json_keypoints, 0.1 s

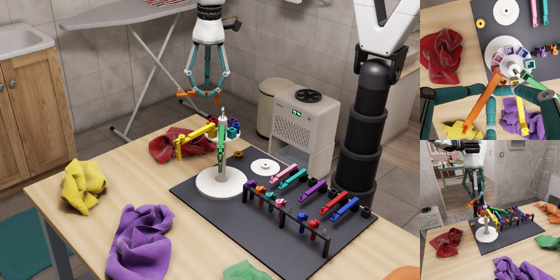R 565 -213 283, 2 -4 -100, 72 69 -1, 11, tips 0 -15 199, 8 7 198, -8 7 197. Base. Camera 1308 514 803, -61 -58 -54, -69 72 0
{"arm": {"points": [562.8, -208.6, 403.3, 553.5, -223.6, 283.6, 575.9, -202.3, 283.2], "thumb": [0.0, -14.6, 199.0], "index": [7.8, 6.5, 197.9], "middle": [-8.4, 6.7, 197.4]}, "base": [0.0, 0.0, 0.000]}

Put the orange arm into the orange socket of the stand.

{"arm": {"points": [593.7, -203.4, 383.8, 589.2, -215.7, 264.1, 604.3, -202.6, 263.8], "thumb": [0.0, -9.3, 197.6], "index": [4.6, 2.6, 196.6], "middle": [-6.1, 3.7, 196.2]}, "base": [-0.1, 0.0, 0.000]}
